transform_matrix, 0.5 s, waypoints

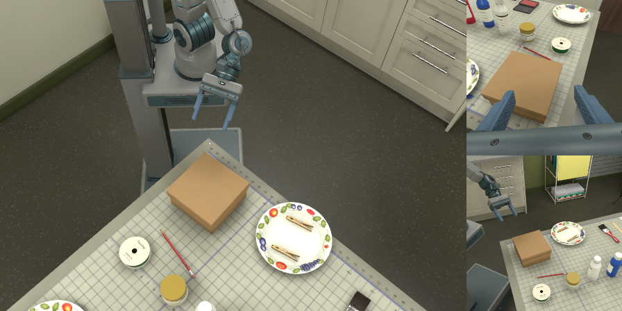R 111 -402 212, -35 -76 -54, -93 34 13, 78. Camera 141 -1155 1223, 3 53 -85, 100 -4 1
matrix: -0.089 -0.931 -0.355 0.111 -0.549 0.343 -0.762 -0.402 0.831 0.127 -0.541 0.212; gripper: 0.078

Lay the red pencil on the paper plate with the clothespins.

matrix: 0.027 -0.993 -0.111 0.069 -0.700 0.060 -0.711 -0.467 0.713 0.097 -0.694 0.186; gripper: 0.072
